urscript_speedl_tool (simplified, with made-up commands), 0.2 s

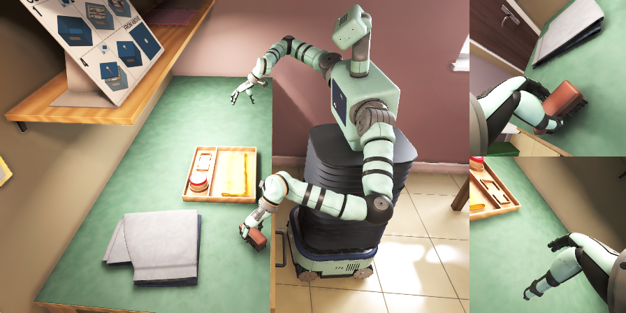R 23 726 1331, 0 100 0, -100 0 -3, 81, tips 13 -11 103, 18 89 104, 3 89 105. L 39 839 631, 0 100 0, 79 -1 61, 40, tips 13 -11 105, 18 -63 105, 4 -64 105. Base. Camera 879, -2 63 78, 100 3 0

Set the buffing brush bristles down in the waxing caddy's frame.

right: speedl(in_tool([0.000, 0.000, 0.000, 0.00, 0.00, 0.00]), a=5)
right: rq_move(0)
right: set_thumb([0.000, 0.000, 0.000])
right: set_index([0.000, 0.000, 0.000])
right: set_middle([0.000, 0.000, 0.000])
left: speedl(in_tool([0.000, 0.000, 0.000, 0.00, 0.00, 0.00]), a=5)
left: rq_move(178)
left: set_thumb([0.000, -0.009, 0.003])
left: set_index([0.000, 0.000, 0.000])
left: set_middle([-0.001, 0.013, 0.000])
set_base([0.000, 0.000, 0.00])
